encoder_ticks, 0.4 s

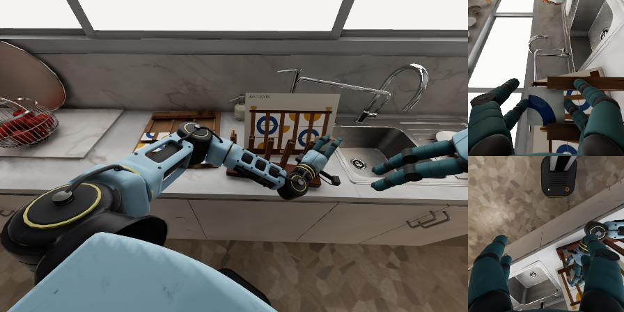R joints -37 135 68 111 -50 94 150, 380 -160 1306, 0 0 -100, 0 100 0, 112, tips 19 -66 131, 19 66 131, -19 66 131, -19 -66 131. L joints 72 19 -103 93 -28 -66 109, 618 -35 1134, 97 -25 1, 1 0 -100, 81, tips 18 50 132, 19 -48 132, -19 -36 132, -19 36 132. Torso joints 834. Base. Head 32 49. Camera 121 40 1531, 56 35 -75, 52 -85 0
1625,3588,2825,3305,1474,3123,3757,112,19,-66,131,19,66,131,-19,66,131,-19,-66,131,2864,2264,876,3111,1733,1297,3287,81,18,50,132,19,-48,132,-19,-36,132,-19,36,132,834,0,0,2048,2407,2602

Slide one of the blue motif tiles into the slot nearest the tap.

1625,3588,2824,3305,1473,3123,3757,112,19,-66,131,19,66,131,-19,66,131,-19,-66,131,2821,2241,858,3049,1678,1307,3333,97,18,57,132,19,-56,131,-19,-43,134,-19,42,134,834,0,0,2048,2406,2602
